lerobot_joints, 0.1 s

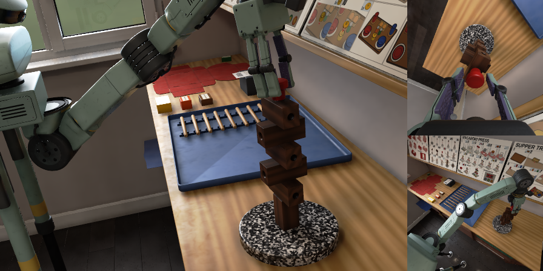R joints 20 124 77 35 78 113 -5, 675 -422 326, 9 -19 -98, 85 53 -3, 47. Torso joints 587. Base. Camera 384 -1121 564, 19 90 -39, 96 -26 -13
{"j1.pos": 19.9, "j2.pos": 124.3, "j3.pos": 76.7, "j4.pos": 35.0, "j5.pos": 77.7, "j6.pos": 112.8, "j7.pos": -4.9, "grip.pos": 39, "t1.pos": 587.1, "forward.pos": 0.0, "left.pos": 0.0, "turn_left.pos": 0.0}

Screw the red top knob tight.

{"j1.pos": 20.4, "j2.pos": 123.9, "j3.pos": 75.5, "j4.pos": 34.4, "j5.pos": 79.2, "j6.pos": 113.4, "j7.pos": -31.8, "grip.pos": 39, "t1.pos": 586.8, "forward.pos": 0.0, "left.pos": 0.1, "turn_left.pos": 0.0}
